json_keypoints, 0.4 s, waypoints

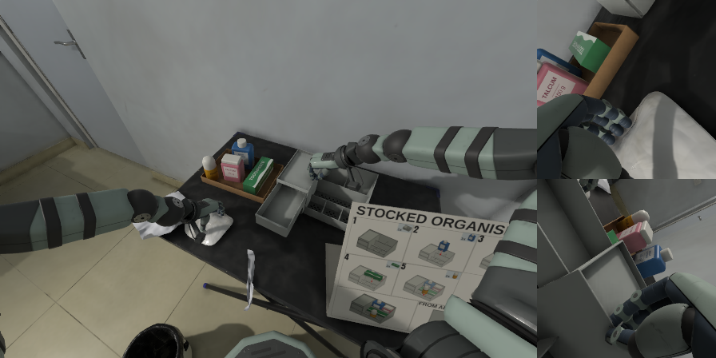R 546 -259 860, 21 -2 -98, 59 80 11, 0, tips 12 33 104, 20 43 105, 5 42 104, -8 36 47. L 517 85 755, 4 1 -100, -73 68 -2, 76, tips 12 13 102, 17 -75 105, 3 -77 105, -10 -75 102. Base. Head -12 46. Camera 130 -17 1330, 67 -14 -72, -20 -98 0
{"right": {"points": [521.0, -256.0, 977.2, 540.1, -266.5, 858.7, 551.9, -250.5, 860.9], "thumb": [12.3, 33.4, 104.0], "index": [19.5, 43.0, 104.6], "middle": [4.6, 42.2, 104.4], "ring": [-8.4, 36.1, 46.7]}, "left": {"points": [512.5, 83.1, 875.0, 481.7, 117.6, 754.3, 552.1, 51.8, 755.9], "thumb": [12.0, 13.0, 102.3], "index": [17.4, -75.4, 104.7], "middle": [3.5, -76.5, 104.6], "ring": [-10.5, -75.1, 102.4]}, "base": [0.0, 0.0, 0.000], "head": [-0.206, 0.809]}

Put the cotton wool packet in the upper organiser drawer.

{"right": {"points": [521.3, -256.3, 972.0, 539.6, -267.4, 853.5, 551.4, -251.4, 855.5], "thumb": [16.8, 61.3, 89.0], "index": [18.1, 37.0, 102.3], "middle": [3.8, 25.2, 92.5], "ring": [-8.3, 35.7, 47.1]}, "left": {"points": [511.9, 84.7, 870.0, 486.5, 113.8, 749.6, 544.6, 59.5, 750.5], "thumb": [12.7, 10.2, 103.3], "index": [17.4, -68.9, 105.8], "middle": [3.5, -69.6, 105.2], "ring": [-10.5, -67.2, 102.4]}, "head": [-0.203, 0.809]}
